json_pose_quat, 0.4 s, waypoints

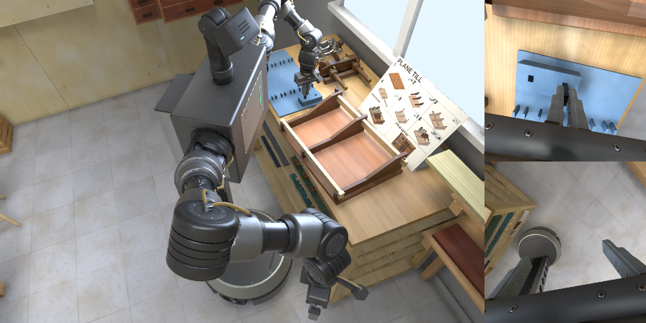R 419 -437 341, 0 0 -100, 0 -100 0, 110. L 206 578 80, 0 0 -100, -80 -60 0, 7. Base. Camera 393 -713 1216, -25 56 -79, 95 30 -9
{"right": {"position": [0.419, -0.437, 0.341], "rotation": [0.000, 1.000, 0.000, 0.000], "gripper": 0.110}, "left": {"position": [0.206, 0.578, 0.080], "rotation": [0.000, 0.896, -0.445, -0.001], "gripper": 0.007}, "base": [0.000, 0.000, 0.000]}

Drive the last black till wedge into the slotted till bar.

{"right": {"position": [0.419, -0.438, 0.341]}, "left": {"position": [0.215, 0.572, 0.149], "rotation": [0.000, 0.896, -0.444, 0.003], "gripper": 0.000}, "base": [0.000, 0.000, 0.001]}
